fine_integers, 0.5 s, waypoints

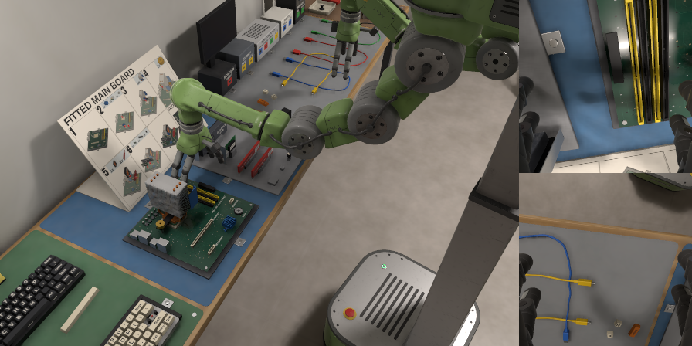R 479 -236 160, 0 0 -100, -34 94 0, 126, tips 18 -74 147, 18 74 147, -18 74 147, -18 -74 147. L 585 348 53, 0 1 -100, 1 100 1, 126, tips 19 74 146, 18 -73 147, -18 -74 146, -18 73 147. Base. Camera -148 957 930, 46 -56 -69, -78 -63 -2
47858,-23646,15959,5481,-30913,37,12610,1842,-7383,14668,1842,7365,14673,-1842,7365,14673,-1842,-7364,14674,58462,34819,5275,85,31400,98,12610,1874,7393,14616,1842,-7327,14685,-1842,-7369,14642,-1842,7336,14688,0,0,0

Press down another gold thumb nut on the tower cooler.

47876,-23642,15955,5481,-30906,39,12610,1842,-7381,14669,1842,7362,14675,-1842,7362,14675,-1842,-7362,14675,57862,36504,4864,82,31384,118,12610,1875,7385,14620,1842,-7272,14699,-1842,-7361,14629,-1842,7337,14685,17,15,-4
